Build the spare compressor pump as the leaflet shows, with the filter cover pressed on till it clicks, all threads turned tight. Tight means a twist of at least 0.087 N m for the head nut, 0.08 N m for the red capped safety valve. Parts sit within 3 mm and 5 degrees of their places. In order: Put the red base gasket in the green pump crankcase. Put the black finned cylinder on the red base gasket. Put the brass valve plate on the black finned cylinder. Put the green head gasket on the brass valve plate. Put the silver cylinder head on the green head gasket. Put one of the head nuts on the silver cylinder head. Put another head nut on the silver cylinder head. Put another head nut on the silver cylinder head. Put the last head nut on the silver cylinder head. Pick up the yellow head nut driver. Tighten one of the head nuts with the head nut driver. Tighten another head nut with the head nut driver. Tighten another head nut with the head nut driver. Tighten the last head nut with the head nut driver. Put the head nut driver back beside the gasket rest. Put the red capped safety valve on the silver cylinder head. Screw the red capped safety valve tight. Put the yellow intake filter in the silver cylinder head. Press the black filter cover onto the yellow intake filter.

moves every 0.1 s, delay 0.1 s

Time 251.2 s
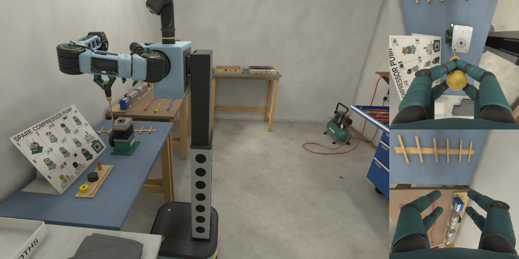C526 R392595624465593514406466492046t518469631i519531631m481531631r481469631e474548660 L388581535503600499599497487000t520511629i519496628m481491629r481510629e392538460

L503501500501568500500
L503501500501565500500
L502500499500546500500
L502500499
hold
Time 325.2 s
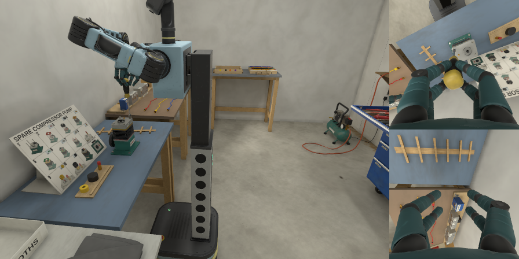C526 R392595624465593514406466492046t518469631i519531631m481531631r481469631e474547660 L406582555500600500450500413006t519510630i519488631m481488630r481511631e397517479

L501499499500512500500
L501499499500523500500
L501500498500533500500
L501500498500545500500t500494498i500510496m500508497r500491496
L501500499500556500500t500493497i500512495m500510496r500490495
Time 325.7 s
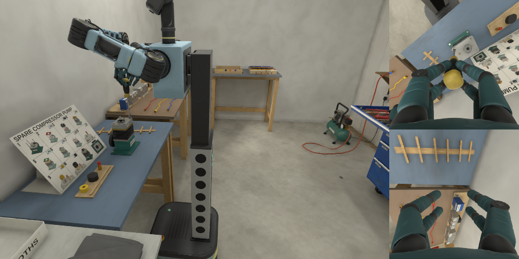C526 R392595624465593514406466492046t518469631i519531631m481531631r481469631e474547660 L406582555500600500431500428006t519510631i519488631m481488630r481511631e396518480

L501499499500563500500i500513495m500511496r500488495
L501499499501566500500i500513494
L501499498501566500500
L501499498500566500500
L501500498500566500500
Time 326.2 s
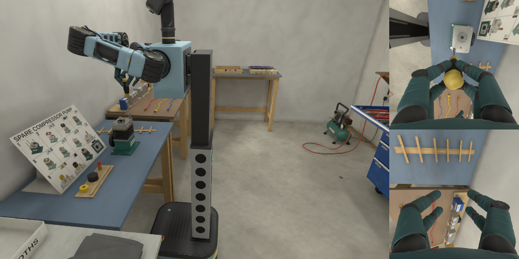C526 R392595624465593514406466492046t518469631i519531631m481531631r481469631e474547660 L406582555501600500401501514005t519510630i519488631m481489630r481511631e394525479

L501499499500567500500
L502499499501567500500
L501499499501567501500
L501500499501566500500
L501499498500566501500
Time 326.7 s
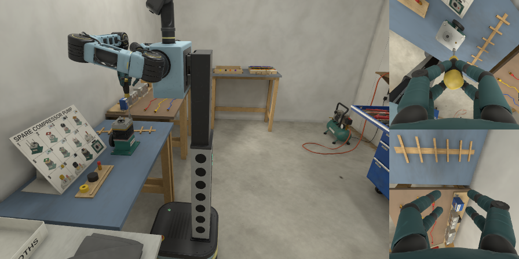C526 R392595624465593514406466492046t518469631i519531631m481531631r481469631e474547660 L406582555501600500462500592005t519510630i519488631m481489630r481511631e392531480

L502499498500566500500
L501499499500567500500
L501499499501567500500
L501499499501567500500
L501499498501566500500
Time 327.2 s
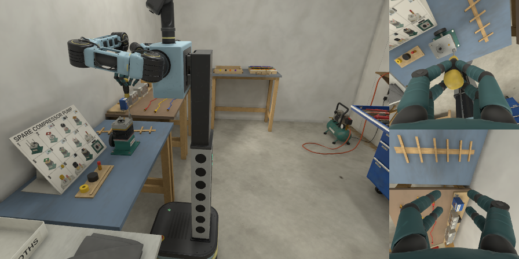C526 R392595624465593514406466492046t518469631i519531631m481531631r481469631e474547660 L406582555501600500560500580005t519510630i519488631m481489630r481511631e391535481

L501499498500566500500
L501499498500566500500
L501499499501567500500
L501499499501567500500
L501500499501567500500
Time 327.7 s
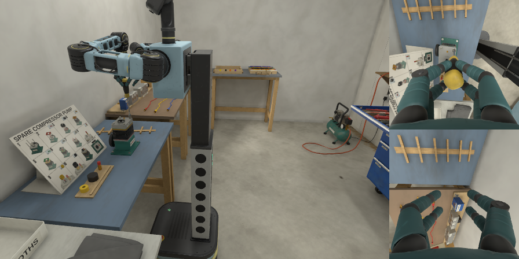C526 R392595624465593514406466492046t518469631i519531631m481531631r481469631e474547660 L406582555501600500599499489005t519510630i519488631m481489630r481511631e390539481

L502499499500566500500
L501499499500566500500e501492500
L501499499500566500500
L501499499501566500500
L502499498501550500500
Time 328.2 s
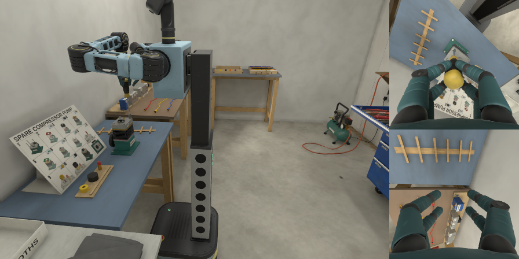C526 R392595624465593514406466492046t518469631i519531631m481531631r481469631e474547660 L406582555500600500541499409005t519510630i519488631m481489630r481511631e390539481

L501499498500528500500
hold
L501499499500502500500t499495498i500509496m500508496r500491496
Lt499496499i500508497m500507497r500492497
hold
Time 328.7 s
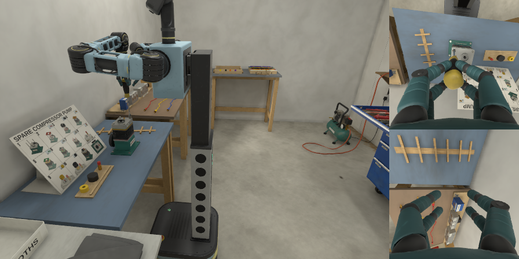C526 R392595624465593514406466492046t518469631i519531631m481531631r481469631e474548660 L406582555501600500497500400006t519510630i519488631m481489630r481511631e390540482

hold
Lt500495498
L501499498
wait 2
Lt499496498m500507497r500493497
Lt500498499i500504499m500503499r500497499
Lt500501500i500499500m500499500r500501500
Lt500503500i500497500m500497500r500502500
Lt500504500i500496500m500495500r500504500
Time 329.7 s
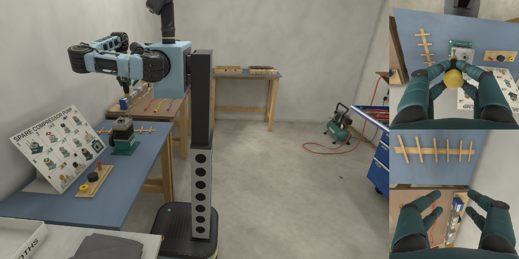C526 R392595624465593514406466492046t518469631i519531631m481531631r481469631e474548660 L406581555501600500497500400008t519511631i519486631m481487630r481512631e390540481

Lt500512500i500490500m500489500r500511500
Lt500510500i500490499r500511499
Li500495500m500495501r500507500
Lt499502500i500499500r500502500
L501502499
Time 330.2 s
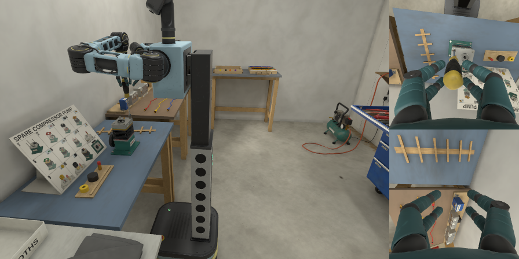C526 R392595624465593514406466492046t518469631i519531631m481531631r481469631e474548660 L406581555501600500498500400029t519522631i519477631m481477631r481523631e390540481

L501504499
L501507498500495500500
L501509498500488500500
L501510498500477500500e500499498
L501509499500467500500
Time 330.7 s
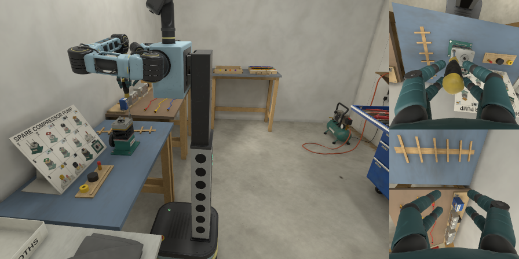C526 R392595624465593514406466492046t518469631i519531631m481531631r481469631e474548660 L406584555501600500507500400029t518523631i519477631m481478631r481523631e390541481

L501506499500455501500
L501503499500444501500
L501500498500437500500
L501499498500434500500
L501499498500434500500
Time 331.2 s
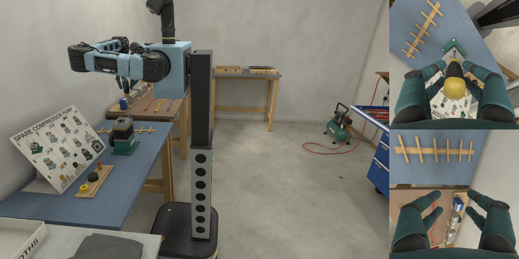C526 R392595624465593514406466492046t518469631i519531631m481531631r481469631e474548660 L406586555500600500575499434029t518523631i519477631m481478631r481523631e390540481

L501500499500434500500
L501500499500434500500
L501500499500434500500
L501499498500433501500
L502499498500433501500
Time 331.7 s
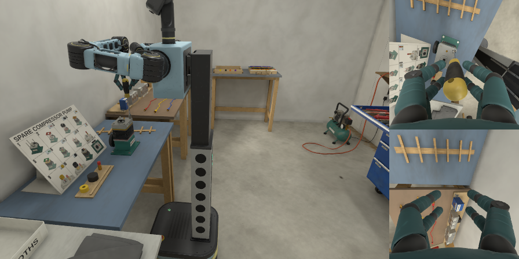C526 R392595624465593514406466492046t518469631i519531631m481531631r481469631e474548660 L406586555501600500595499531029t518523631i519477631m481478631r481523631e391537480

L502499499500434500500
L501499499500434500500
L501500499500434500500
L501500499500433500500e503487500
L501499499500433500500
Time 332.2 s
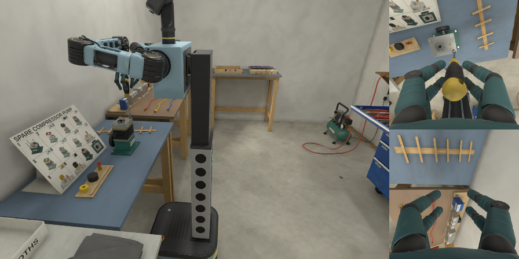C526 R392595624465593514406466492046t518469631i519531631m481531631r481469631e474548660 L406586555501600500522500598029t518523631i519477631m481478631r481523631e391533480

L501499498500433500500
L501499498500434500500
L501500498500434500500
L501499499499434500500
L501497499500434500500
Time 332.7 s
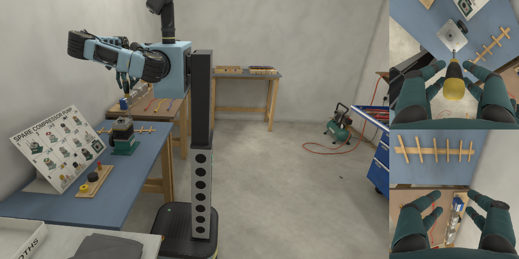C526 R392595624465593514406466492046t518469631i519531631m481531631r481469631e474548660 L406586555500600500427500568029t518523631i519477631m481478631r481523631e393528479

L501494499500434500500
L501492499500433500500
L501491499500433500500
L501490498500433500500
L501491498500434500500e510479501
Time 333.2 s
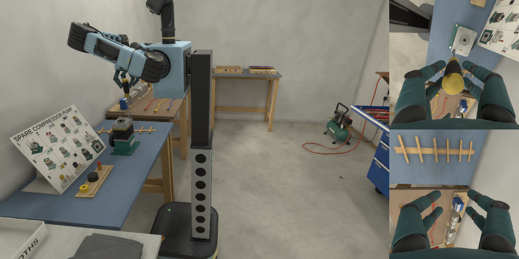C526 R392595624465593514406466492046t518469631i519531631m481531631r481469631e474548660 L406584555500600500404500471029t518523631i519477631m481478631r481523631e395521479

L501493498500435500500
L501496499500450500500
L501498499500472499500
hold
hold
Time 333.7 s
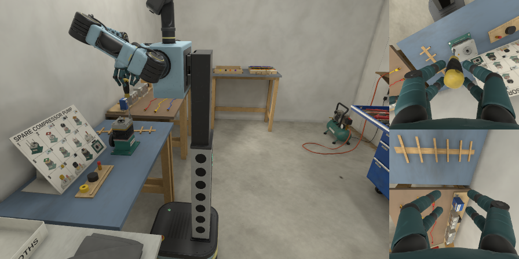C526 R392595624465593514406466492046t518469631i519531631m481531631r481469631e474547660 L406581555500600500450500414029t518523631i519477631m481478631r481523631e399513480

hold
Lt500498500i500503500m500503500r500498500
Lt500496500i500505500m500506500r500495500
Lt500496500i500505500
Lt500496500i500505500m500506500r500495500
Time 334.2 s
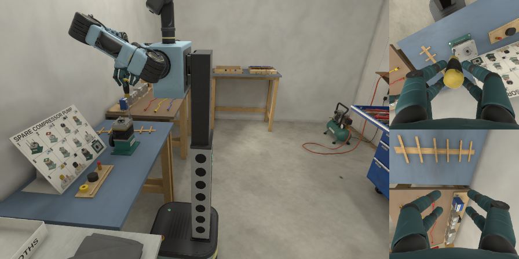C526 R392595624465593514406466492046t518469631i519531631m481531631r481469631e474547660 L406581555501600500450500413023t518520631i519480631m481481631r481520631e399513480

Lt500496500i500505500m500506500r500495500
Lt500496500i500505500m500506500r500495500
Lt500496500i500505500m500505500r500495500
Lt500496501i500500499r500501500
Lt500496501r500501500
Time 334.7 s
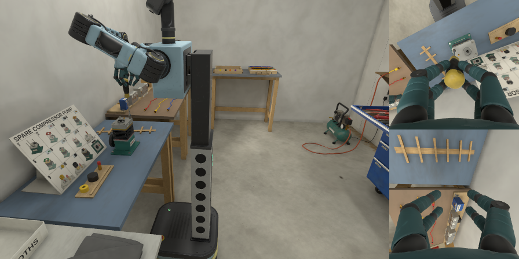C526 R392595624465593514406466492046t518469631i519531631m481531631r481469631e474547660 L406581555501600500450500413012t518514631i519485632m481489632r481515631e399513480

Lt500498499i500508498m500506498r500493498
Lt500493496i500518494m500514494r500483494
Lt500491495i500520492m500517492r500481492
Lm500516492
Lt500491496
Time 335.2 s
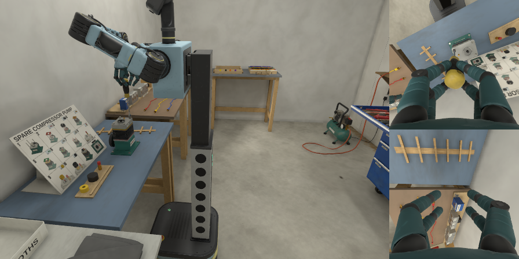C526 R392595624465593514406466492046t518469631i519531631m481531631r481469631e474547660 L406582555501600500450500413007t519511630i519488631m481494630r481512631e399514480

Lt500491496i500518492m500514492r500483492
Lm500514492
Lt500490496i500519492m500515493r500482492
Lm500515493
Li500519491m500515492
L501499499500505501500i500520490r500481491
L501499498500512501500t499490496
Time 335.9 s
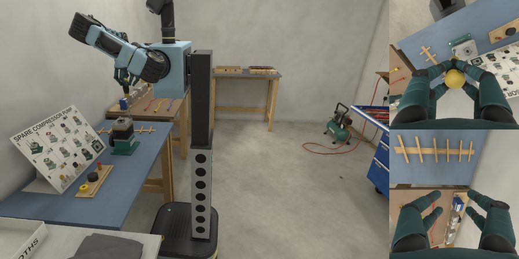C526 R392595624465593514406466492046t518469631i519531631m481531631r481469631e474547660 L406581555501600500450501414006t519510630i519488631m481495630r481512631e399514480

L502499498500523500500t499489495i500520490m500515491r500480490
L501499499500533500500i500521490
L501499499500545500500t499489495m500516491r500479490
L501499499500555500500t499488495i500522489m500517490r500478489
L501499499501562500500
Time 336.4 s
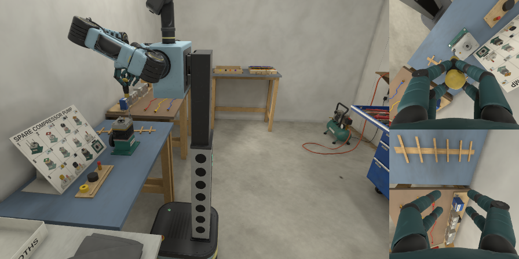C526 R392595624465593514406466492046t518469631i519531631m481531631r481469631e474547660 L406581555501600500416500446005t519510630i519489631m481496630r481512631e397516479

L501499498501565500500
L501499498501566500500i500523489
L502499499500567501500
L502499499500567501500
L501499499501566501500
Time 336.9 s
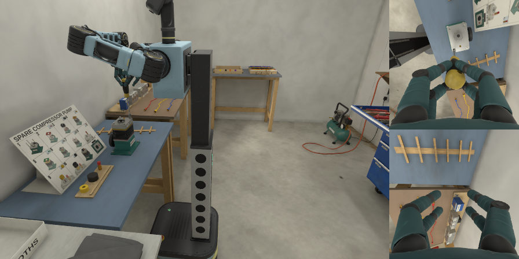C526 R392595623465593514406466492046t518469631i519531631m481531631r481469631e474547660 L406581555500600500410501543004t519509630i519489631m481496629r481512631e394524479

L501500499501566500500
L501499498500566500500
L501499498500566500500
L501499499500566500500
L501499499501566500500
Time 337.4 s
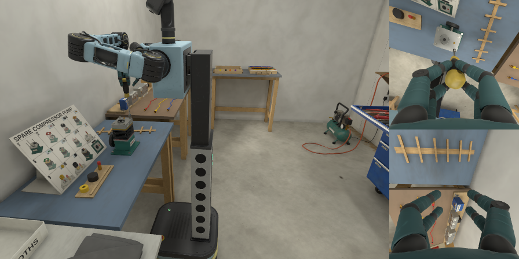C526 R392595623465593514406466492046t518469631i519531631m481531631r481469631e474547660 L406581555500600500491500600004t519509630i519489631m481496629r481512631e392530480

L502499499501566500500
L502500498501566500500
L501499498500566500500
L501499499500550500500
L501499499500528500500
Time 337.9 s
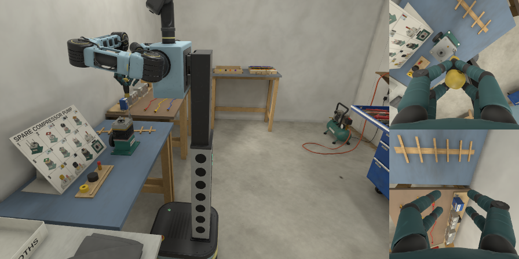C526 R392595623465593514406466492046t518469631i519531631m481531631r481469631e474547660 L406581555500600500580500560004t519509630i519489631m481496629r481512631e391535480

hold
hold
hold
L501499498500515500500
L501499498500531500500
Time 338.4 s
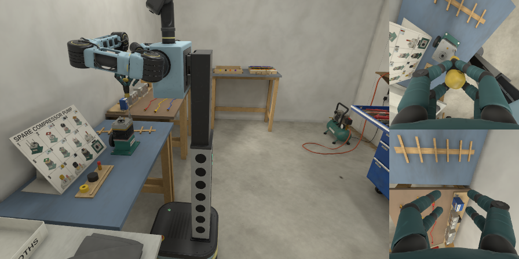C526 R392595624465593514406466492046t518469631i519531631m481531631r481469631e474547660 L406581555500600500589500546004t519509630i519489631m481496629r481512631e391536480

L501499499500547500500
L502499499500555500500
L502499499500560500500
L501499498500558500500
L501499498500541500500
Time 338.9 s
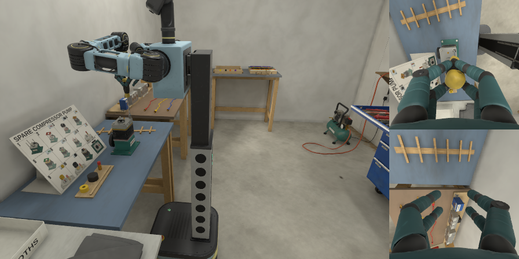C526 R392595624465593514406466492046t518469631i519531631m481531631r481469631e474547660 L406581555500600500596500472003t520508629i519489631m481496629r481512631e390538481

hold
Lt499490495i500523488m500518490r500477489
hold
hold
L501499499500511500500
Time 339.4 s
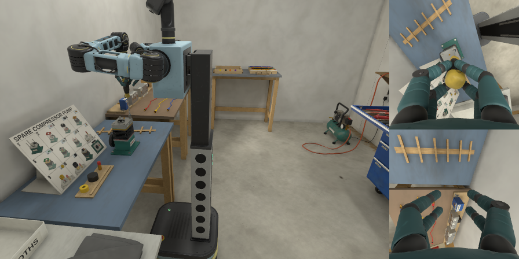C526 R392595624465593514406466492046t518469631i519531631m481531631r481469631e474547660 L406581555500600500585500448002t520508629i519489631m481497629r481512631e390539481

L501499499500522500500
L501499499500532500500
L501499499500536500500
L501499498500527500500
Lt498493496i500522489m500512492r500478489
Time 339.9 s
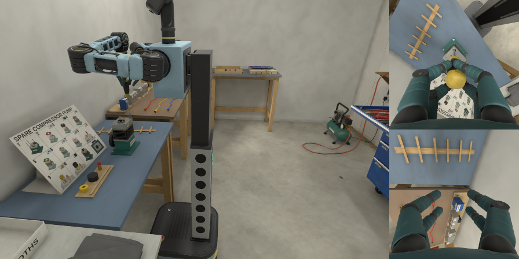C526 R392595624465593514406466492046t518469631i519531631m481531631r481469631e474547660 L406582555500600500560500420000t521505628i519489631m481501628r481511631e390540481

Lt497495498i500520491m500509494r500481491
Lt498496498i500518492m500508495r500482492
L502498499500501500500i500517492m500507495r500483492
Lt498497499i500516493m500506496r500484493
Lt498498499i500515494m500505497r500485494
Lt498502500i500509496m500499499r500491496
Lt498511502i500497499m500486502r500502499
L501499498t498516503i500489500m500478503r500510500
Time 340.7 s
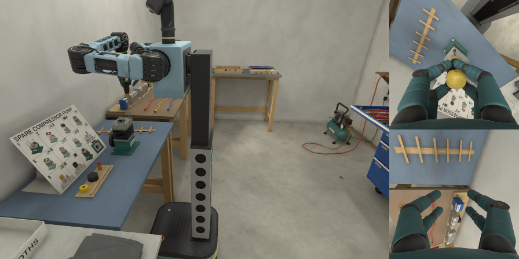C526 R392595624465593514406466492046t518469631i519531631m481531631r481469631e474547660 L406582555501600500554500416002t521507629i519488631m481500628r481512631e390541482

Lt498517502i500488500m500476503r500511500
Lt498515502m500482502r500508500
Lt498511501i500496500m500493500r500503499
Lt498509501m500499500
Lt498507501r500497498
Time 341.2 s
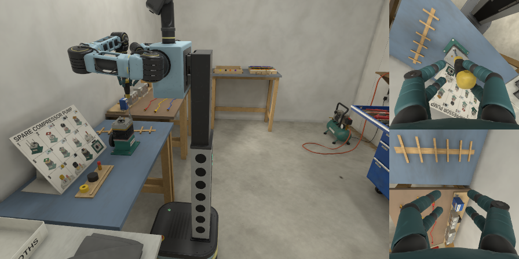C526 R392595624465593514406466492046t518469631i519531631m481531631r481469631e474547660 L406582555500600500554500416030t519523631i519477631m481476631r481529632e390541481

L501501498t499498499i500507498m500507498r500490497
L501503498t499490497i500515495m500515495r500481494
L501506498t499485496i500522492m500522492r500473492
L501508499i500516494m500516494r500478493
L501508499t499500501i500503499m500504499r500489497
Lt499506503i500496502m500497502r500496500
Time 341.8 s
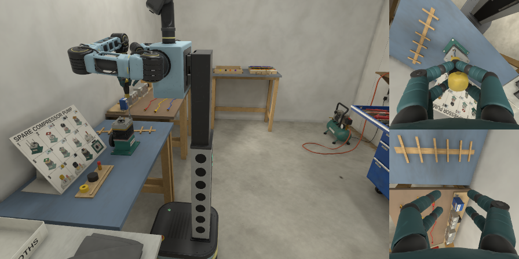C526 R392595623465593514406466492046t518469631i519531631m481531631r481469631e474547660 L406583555500600500554500416000t519509626i519493626m481492626r481514628e390542481

L501503499t499508504i500493503m500494503r500500501
L500500499t499509504i500492503m500493503r500502502
L500497499t499505503i500498502m500498502r500500501
L501495499t499509503i500494502m500494502r500503501
Li500494501
